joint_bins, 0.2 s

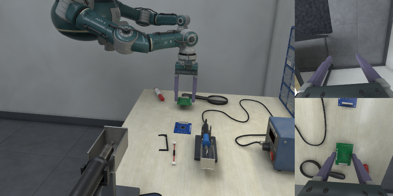R joints 61 17 -51 53 51 -95 -66, 444 -176 36, 0 0 -100, -100 -1 0, 53. L joints 61 47 -60 75 69 -92 23, 397 295 55, 0 0 -100, 0 100 0, 80. Torso joints 500. Camera 479 -1240 421, -16 93 -34, 99 17 1

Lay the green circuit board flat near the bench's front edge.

128 128 128 128 128 128 128 159 128 128 128 128 128 128 128 255 128
